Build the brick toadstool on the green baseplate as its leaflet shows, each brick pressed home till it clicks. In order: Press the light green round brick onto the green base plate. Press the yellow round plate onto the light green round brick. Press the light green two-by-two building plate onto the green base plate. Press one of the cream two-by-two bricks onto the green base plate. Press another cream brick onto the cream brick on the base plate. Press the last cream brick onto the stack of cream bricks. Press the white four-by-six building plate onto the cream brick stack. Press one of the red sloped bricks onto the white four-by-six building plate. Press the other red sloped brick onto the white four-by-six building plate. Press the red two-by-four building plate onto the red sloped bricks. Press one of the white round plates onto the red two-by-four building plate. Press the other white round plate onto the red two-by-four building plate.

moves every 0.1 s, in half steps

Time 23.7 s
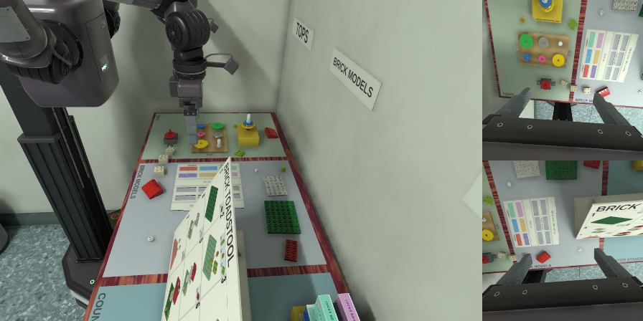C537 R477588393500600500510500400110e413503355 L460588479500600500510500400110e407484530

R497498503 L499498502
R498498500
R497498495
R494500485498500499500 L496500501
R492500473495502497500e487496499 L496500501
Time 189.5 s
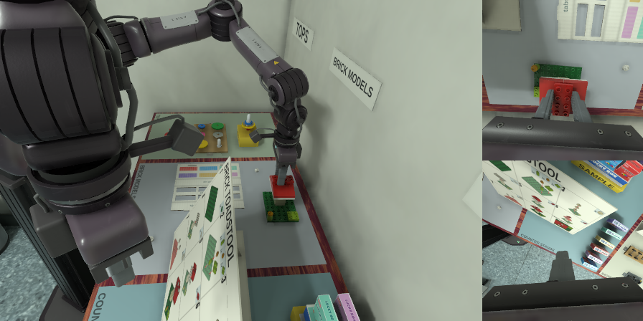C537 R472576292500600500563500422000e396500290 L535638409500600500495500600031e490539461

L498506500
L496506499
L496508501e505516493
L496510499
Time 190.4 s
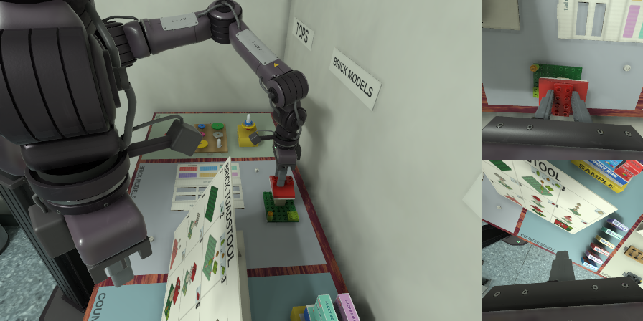C537 R472576292500600500563500422000e396500291 L535639409500600500495500600031e491541461

L496492501
L498488500
L498486500
hold
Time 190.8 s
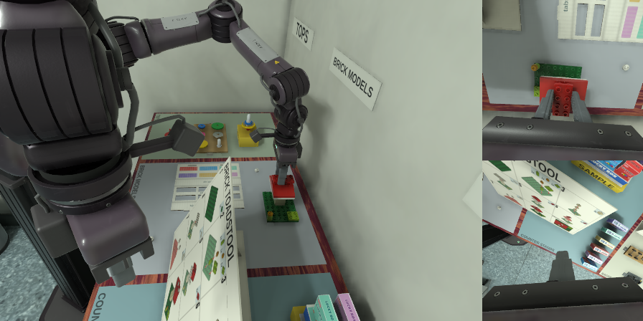C537 R472576292500600500563500422000e396500291 L536638409500600500495500600031e490540462

hold
L498498500
hold
hold
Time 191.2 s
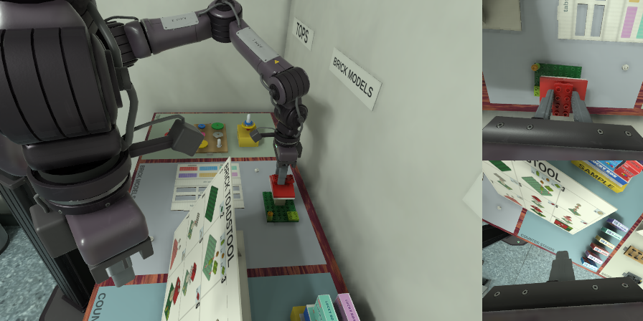C537 R472576292500600500563500422000e396500291 L536637409500600500495500600031e490540462

hold
L500500502
L500502502
L498506500
L496508499
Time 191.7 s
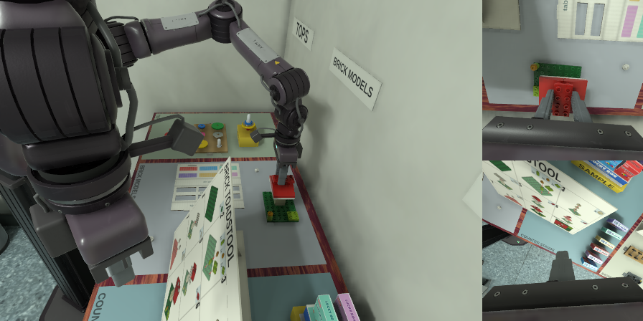C537 R472576292500600500563500422000e396500291 L536638409500600500495500600031e490540461

L498508500
L498506500
L496508499
hold
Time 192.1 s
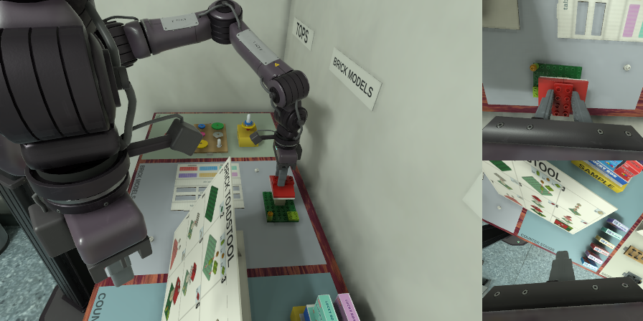C537 R472576292500600500563500422000e396500291 L536639409500600500495500600031e490541461

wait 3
L498508502
hold
hold
L498520502
